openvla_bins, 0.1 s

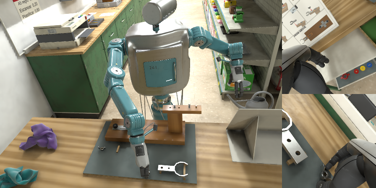R 20 329 895, 12 81 58, 8 57 -82, 18, tips 15 24 124, 15 70 126, 6 44 74. L 523 -27 1184, 12 73 68, -6 -68 73, 96, tips 15 12 123, 21 -106 124, 4 -106 125. Base. Camera 812, -13 -81 -58

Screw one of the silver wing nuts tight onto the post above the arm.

128 128 128 128 128 128 37 128 128 128 128 126 128 128 128 128 128 128 128 128 128 128 255 128 128 128 128 128 128 128 128 128 128 128 128
